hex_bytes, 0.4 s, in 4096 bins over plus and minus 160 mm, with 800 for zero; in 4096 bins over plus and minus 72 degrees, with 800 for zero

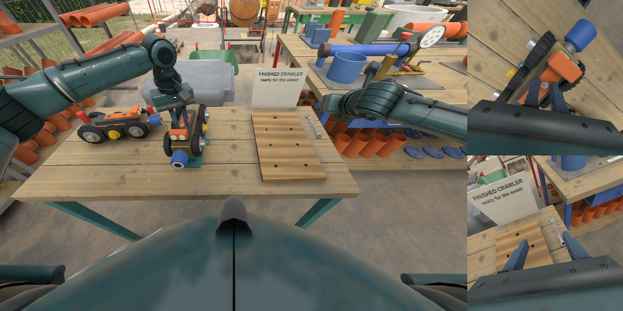R 318 291 454, 14 58 81, 99 0 -17, 68. L -174 331 419, 0 100 0, -89 -1 -46, 21. Base. Head 0 50. Camera 1296, 0 77 64, 100 0 0

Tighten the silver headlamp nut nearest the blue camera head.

80080080080080080061A8008018058077FD2AAFFF800800800800800
